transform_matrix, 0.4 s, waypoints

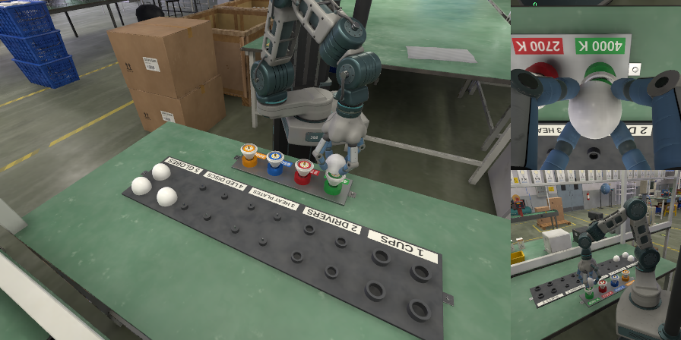R 383 -9 109, 0 -1 -100, 98 22 0, 52, tips 0 -37 157, 35 0 157, 0 35 157, -36 0 157. Base. Camera 926 -265 575, -75 3 -66, 7 100 -3
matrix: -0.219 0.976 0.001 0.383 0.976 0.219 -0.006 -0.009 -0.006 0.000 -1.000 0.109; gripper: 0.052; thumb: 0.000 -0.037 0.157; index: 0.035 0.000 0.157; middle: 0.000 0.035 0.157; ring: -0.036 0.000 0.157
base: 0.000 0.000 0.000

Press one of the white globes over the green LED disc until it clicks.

matrix: -0.223 0.975 0.003 0.384 0.975 0.223 0.002 -0.003 0.001 0.003 -1.000 0.099; gripper: 0.038; thumb: 0.000 -0.023 0.152; index: 0.013 0.000 0.148; middle: 0.000 0.012 0.148; ring: -0.014 0.000 0.149
